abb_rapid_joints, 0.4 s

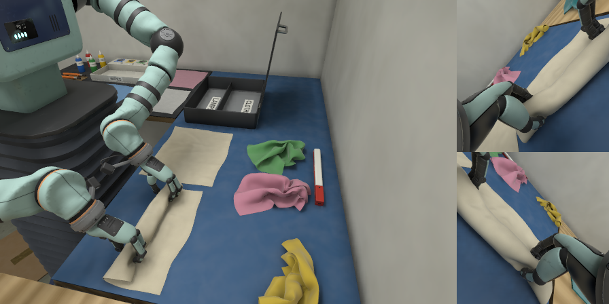R joints 9 51 -45 112 25 -66 79, 371 -250 17, 0 0 -100, 100 2 0, 19, tips 13 24 104, 17 55 105, 3 56 105. L joints 67 5 -104 84 53 -91 144, 367 -72 18, 0 0 -100, -100 -2 0, 19, tips 12 -25 104, 18 -56 105, 3 -57 105. Torso joints 355. Base. Camera 662 -528 527, -21 79 -58, 97 25 0
T_ROB_R: MoveAbsJ [8.9,50.6,-45.3,111.9,25.1,-66.2,78.5], vmax, fine, tool0;
T_ROB_R: g_MoveTo 19.0;
T_ROB_R: Set_thumb [13.5,24.2,104.0];
T_ROB_R: Set_index [17.4,55.3,104.9];
T_ROB_R: Set_middle [3.0,56.2,105.0];
T_ROB_L: MoveAbsJ [67.0,5.4,-104.1,83.6,52.6,-90.8,144.2], vmax, fine, tool0;
T_ROB_L: g_MoveTo 19.1;
T_ROB_L: Set_thumb [12.3,-24.6,104.2];
T_ROB_L: Set_index [18.1,-56.1,105.0];
T_ROB_L: Set_middle [3.4,-56.5,104.6];
Set_torso [354.8];
Set_base [0.0,0.0,0.0];

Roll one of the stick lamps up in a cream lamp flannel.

T_ROB_R: MoveAbsJ [9.1,50.7,-45.4,111.8,25.3,-66.1,78.4], vmax, fine, tool0;
T_ROB_R: g_MoveTo 4.3;
T_ROB_R: Set_thumb [14.0,38.8,100.0];
T_ROB_R: Set_index [16.9,46.0,102.2];
T_ROB_R: Set_middle [3.2,51.9,103.6];
T_ROB_L: MoveAbsJ [67.0,5.3,-104.1,83.4,52.5,-90.6,144.1], vmax, fine, tool0;
T_ROB_L: g_MoveTo 4.1;
T_ROB_L: Set_thumb [14.5,-40.0,99.1];
T_ROB_L: Set_index [17.5,-45.6,102.1];
T_ROB_L: Set_middle [3.4,-52.4,103.6];
